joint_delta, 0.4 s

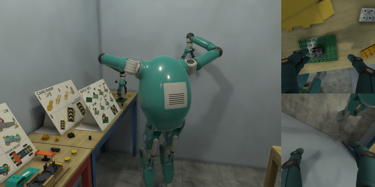R joints -53 108 98 107 -61 113 123, 294 -414 381, 0 1 -100, 0 100 1, 126, tips 0 -75 146, 12 74 147, -12 74 147. L joints 101 57 -102 96 -82 66 11, 483 191 56, -3 3 -100, 69 -72 -4, 101, tips 0 61 146, 12 -58 146, -12 -58 146. Torso joints 466. Base. Camera -1367 690 568, 91 -34 -26, -35 -94 2

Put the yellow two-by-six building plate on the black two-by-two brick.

R501500501500500501500500 L495416522380513518293472t500489500i500519492m500519492 B500500500
